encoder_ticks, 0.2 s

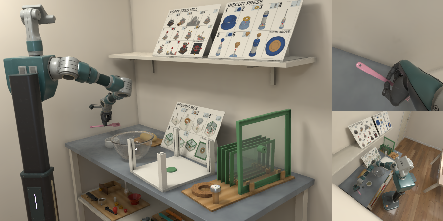R joints 57 42 -86 79 52 -33 26, 610 -147 80, 0 0 -100, 90 43 0, 0, tips 18 35 107, 19 55 107, 6 45 64, -10 42 58, -21 41 52. Torso joints 907. Base. Camera -1607 -861 710, 97 12 -23, 11 -99 -5
2694,2531,1074,2951,2640,1675,2340,0,18,35,107,19,55,107,6,45,64,-10,42,58,-21,41,52,907,0,0,2048

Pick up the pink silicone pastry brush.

2618,2599,1134,3088,2451,1587,2571,0,18,39,105,20,53,106,6,45,64,-10,41,58,-21,41,52,907,0,0,2048
